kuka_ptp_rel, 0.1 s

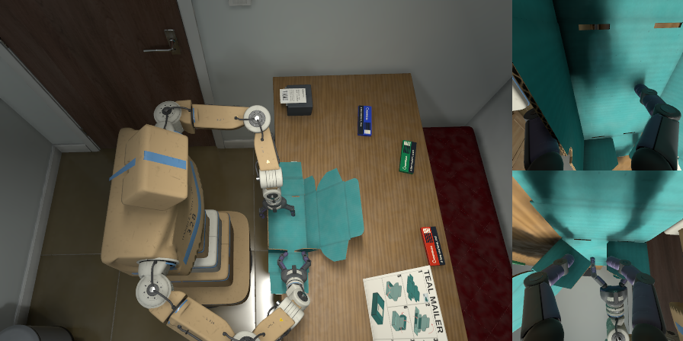R joints 85 38 -117 83 -18 31 -33, 440 -121 48, 1 77 -63, -100 1 -1, 50, tips 0 -45 147, 0 21 146. L joints 93 3 -114 89 -57 -4 -4, 390 49 8, 10 -14 -98, 99 1 10, 107, tips 0 65 145, 0 -58 147. Torso joints 464. Base. Camera 337 -390 1501, -2 39 -92, 100 -1 -3

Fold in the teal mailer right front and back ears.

R: PTP_REL {A1 0.11, A2 -1.20, A3 0.36, A4 0.23, A5 -0.49, A6 -1.35, A7 0.79}
R: GRIP(53.0)
R: SET_index({index_x 0.0, index_y 1.2, index_z 0.7})
L: GRIP(91.6)
